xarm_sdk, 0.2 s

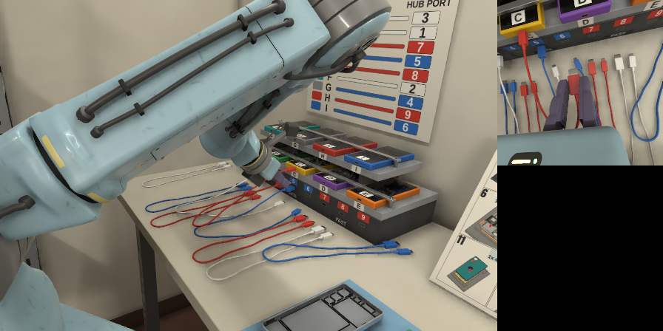R 601 -145 919, 61 -42 -67, -57 -82 0, 15. Base. Camera -95 -330 1213, 88 33 -34, 37 -93 3
arm.set_servo_cartesian([601.1, -145.5, 919.0, -179.7, -48.1, -35.1])
arm.set_gripper_position(176)
base.move(0.0, 0.0, 0.0)

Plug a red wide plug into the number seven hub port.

arm.set_servo_cartesian([613.3, -178.6, 891.0, -179.7, -48.1, -35.6])
arm.set_gripper_position(100)
base.move(0.1, 0.0, 0.0)
